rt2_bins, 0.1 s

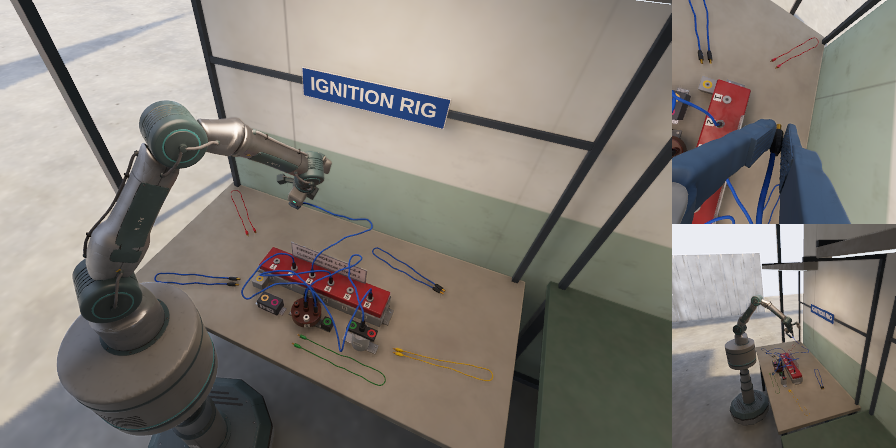R 491 -379 348, 43 24 -87, 86 -40 32, 12. Base. Camera -422 -559 1179, 70 4 -71, 7 -100 2

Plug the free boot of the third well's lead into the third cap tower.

0 113 133 119 116 132 131 255 128 128 128
